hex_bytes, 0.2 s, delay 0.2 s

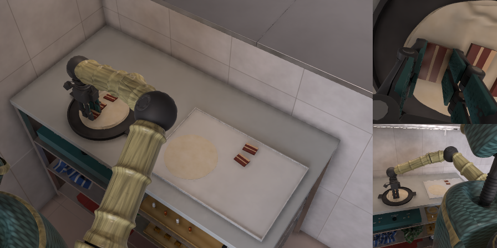R -386 1291 1093, 0 100 -1, 54 1 84, 31. Camera 1340, -1 78 62, 100 1 0

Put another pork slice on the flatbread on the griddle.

7F6804807800800800BAC
